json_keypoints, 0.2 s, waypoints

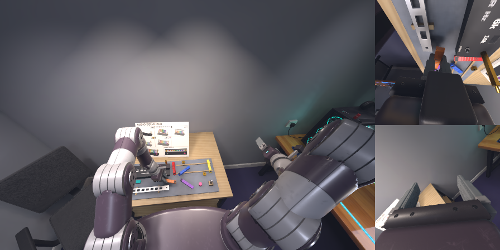R 373 -451 407, 87 -28 -41, -44 -80 -40, 94. L 387 110 75, -9 -36 -93, 98 -22 -1, 17. Base. Camera 24 -8 933, 72 -6 -70, -9 -100 0
{"right": {"points": [268.9, -417.8, 455.8, 398.6, -405.2, 429.8, 348.2, -496.6, 384.0]}, "left": {"points": [397.5, 153.7, 186.6, 404.8, 106.3, 75.1, 369.0, 114.2, 75.4]}, "base": [0.0, 0.0, 0.000]}

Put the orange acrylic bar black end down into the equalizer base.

{"right": {"points": [269.4, -417.5, 455.8, 399.0, -404.9, 429.8, 348.6, -496.3, 384.0]}, "left": {"points": [390.5, 162.3, 203.9, 386.9, 133.8, 86.9, 368.5, 141.8, 87.3]}, "base": [-0.1, 0.1, 0.000]}
